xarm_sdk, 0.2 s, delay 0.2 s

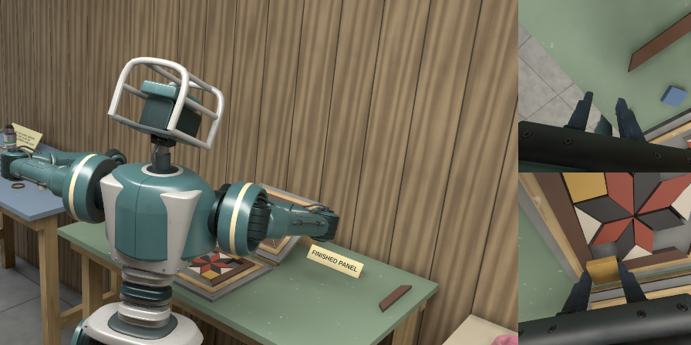R 401 -82 72, 29 -11 -95, 35 94 0, 42. L 378 341 97, 0 0 -100, 35 -94 0, 36. Base. Camera -1246 -629 923, 91 27 -32, 31 -95 8
right.set_servo_cartesian([400.7, -81.5, 72.0, -179.8, 18.1, 159.4])
right.set_gripper_position(323)
left.set_servo_cartesian([378.0, 340.8, 96.7, 179.9, 0.0, 20.3])
left.set_gripper_position(280)
base.move(0.0, 0.0, 0.0)

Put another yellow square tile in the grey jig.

right.set_servo_cartesian([396.5, -75.1, 49.7, -180.0, 17.9, 159.6])
right.set_gripper_position(301)
left.set_servo_cartesian([378.0, 340.5, 96.9, 179.9, 0.0, 20.3])
base.move(0.0, -0.1, 0.0)
